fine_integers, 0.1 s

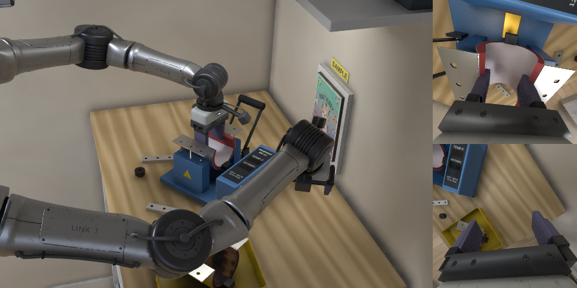R 714 -56 235, 20 44 -88, 91 -41 0, 94. L 595 293 139, 0 0 -100, -80 -60 0, 53. Camera 275 -979 1003, 21 80 -56, 97 -25 2
71450,-5593,23514,-23572,-15221,-6014,9394,59515,29347,13936,-28126,13970,3,5301

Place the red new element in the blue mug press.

71469,-5571,23519,-23572,-15220,-6015,9394,59437,29412,13636,-28113,13811,-43,5612
